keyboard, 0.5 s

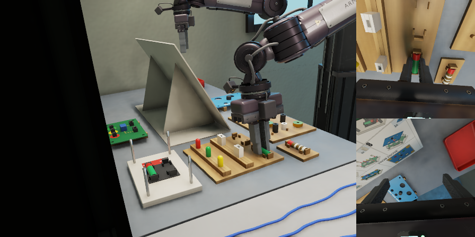R 15 110 1053, 0 100 0, 10 0 99, 110. L 168 299 550, 8 98 -16, 91 0 41, 13. Base. Camera 322, -3 36 93, 100 9 0

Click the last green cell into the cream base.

L> a3 r41 s1 x13
